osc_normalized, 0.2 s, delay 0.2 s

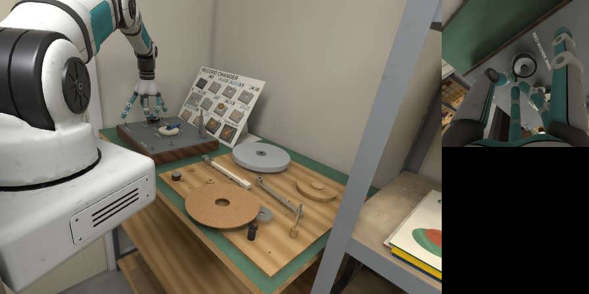R 665 404 95, 0 0 -100, -31 -95 0, 14, tips 0 -15 145, 95 -31 143, 8 12 146, -9 13 146, -94 -31 144. Base. Camera -91 -349 436, 81 43 -41, 50 -86 8

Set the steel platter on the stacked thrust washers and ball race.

[0.001, 0.000, 0.004, 0.000, 0.000, 0.000, 0.74, 0.000, -0.006, 0.004, 0.028, -0.008, -0.023, 0.000, 0.000, 0.000, -0.002, 0.003, 0.006, -0.032, -0.015, -0.025, 0.000, 0.000, 0.000]
